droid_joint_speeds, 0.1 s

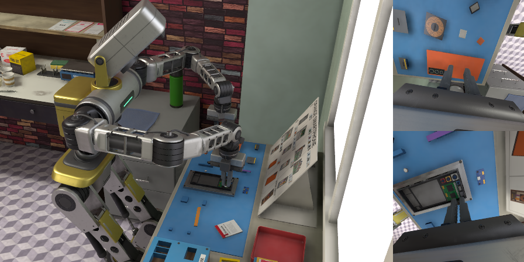R joints 95 12 -106 81 -83 76 -19, 473 -17 46, 0 0 -100, 100 -7 0, 7. L joints 84 64 -91 115 85 -86 -42, 391 267 55, 0 0 -100, -100 7 0, 26. Torso joints 351. Base. Camera 658 -1200 994, -21 82 -53, 97 26 2

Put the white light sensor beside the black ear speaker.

[-0.07, -0.02, -0.04, -0.01, -0.05, -0.06, 0.02, 0.93, 0.00, 0.00, 0.00, 0.00, 0.00, 0.00, 0.00, 0.76, 0.000, 0.000, 0.000, 0.00]
